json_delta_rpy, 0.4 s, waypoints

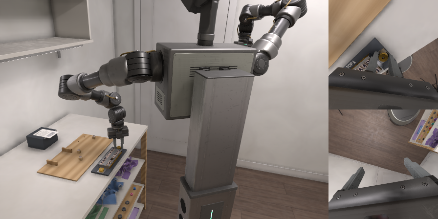R 419 -447 491, 0 0 -100, 0 100 0, 110. L 355 321 29, 0 -1 -100, 8 -100 1, 27. Base. Camera -763 423 742, 87 -29 -39, -29 -95 4

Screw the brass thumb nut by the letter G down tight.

{"right": {"position": {"x": 0.0, "y": 0.1, "z": -0.1}}, "left": {"position": {"x": 0.3, "y": -0.2, "z": 0.0}, "rotation": {"roll": 0.3, "pitch": 0.2, "yaw": -33.2}, "grip": 0.13}, "base": {"forward": 0.0, "left": 0.1, "turn_left": 0.0}}
